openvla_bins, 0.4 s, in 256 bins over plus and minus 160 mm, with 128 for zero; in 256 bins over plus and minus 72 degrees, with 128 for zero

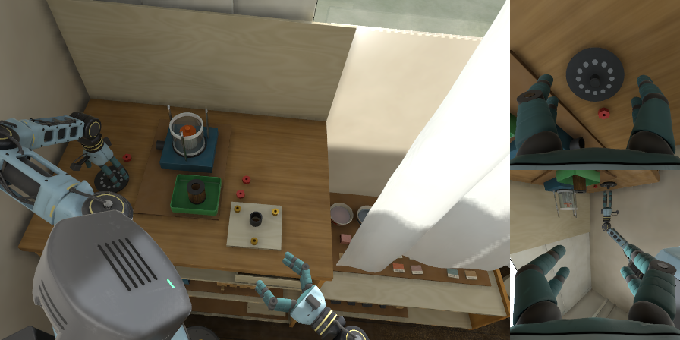R 48 247 844, -71 -60 37, -70 56 -44, 80, tips 19 -48 131, 19 48 131, -19 48 131, -19 -48 131. L -487 2 1166, -6 56 82, -83 -48 28, 112, tips 18 66 131, 19 -66 131, -19 -66 131, -19 66 131. Base. Camera 1052, 5 -56 -82

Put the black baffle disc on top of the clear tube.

128 128 128 128 128 128 183 128 128 128 128 128 128 128 128 128 128 128 128 126 144 153 128 128 128 255 128 128 128 128 128 128 128 128 128 128 128 128 128 128 128
